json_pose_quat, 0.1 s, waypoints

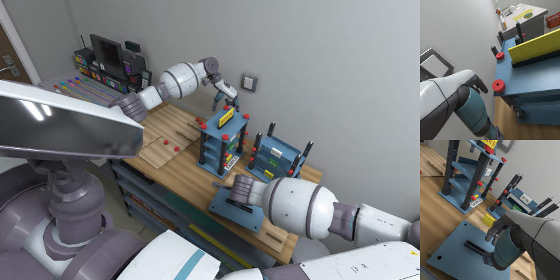R 555 -149 86, -1 0 -100, 100 6 -1, 27, tips 21 35 153, 34 82 155, 9 82 154. L 941 132 204, -1 1 -100, -37 93 1, 74, tips 21 6 153, 21 -121 155, 9 -55 92. Base. Camera 16 -265 890, 66 34 -67, 50 -86 5
{"right": {"position": [0.555, -0.149, 0.086], "rotation": [0.003, -0.686, -0.727, 0.002], "gripper": 0.027, "thumb": [0.021, 0.035, 0.153], "index": [0.034, 0.082, 0.155], "middle": [0.009, 0.082, 0.154]}, "left": {"position": [0.941, 0.132, 0.204], "rotation": [0.003, 0.189, -0.982, -0.005], "gripper": 0.074, "thumb": [0.021, 0.006, 0.153], "index": [0.021, -0.121, 0.155], "middle": [0.009, -0.055, 0.092]}, "base": [0.000, 0.000, 0.000]}

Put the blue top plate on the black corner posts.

{"right": {"position": [0.555, -0.149, 0.063], "rotation": [0.004, -0.688, -0.726, 0.001], "thumb": [0.021, 0.034, 0.153]}, "left": {"position": [0.940, 0.131, 0.204], "rotation": [0.004, 0.196, -0.981, -0.009]}, "base": [0.000, 0.000, -0.001]}
